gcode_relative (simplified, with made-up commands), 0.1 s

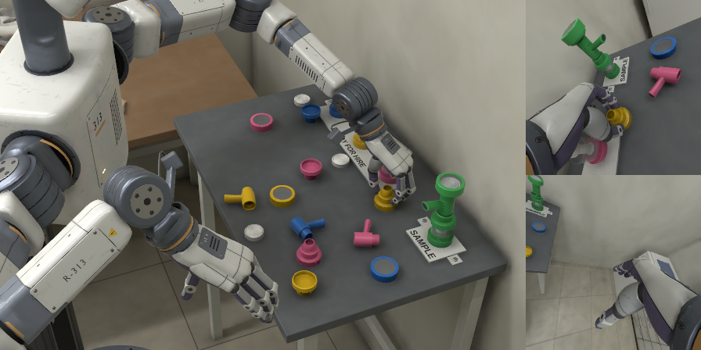R 400 -330 319, 0 0 -100, 100 0 0, 96, tips 15 -12 123, 21 106 124, 4 106 125, -13 107 122, -28 104 102. L 635 235 32, 0 0 -100, -88 48 0, 32, tips 15 -22 124, 24 -68 126, 6 -69 125, -10 -40 66, -22 -39 60. Base. Camera 561 -1046 1186, -11 74 -66, 99 14 -1

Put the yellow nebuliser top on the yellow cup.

T2 G91 G1 X0.2 Y0.0 Z8.1 A0.0 B0.0 C1.0 S30.1
T2 M100 (middle) 0.0 1.7 0.0
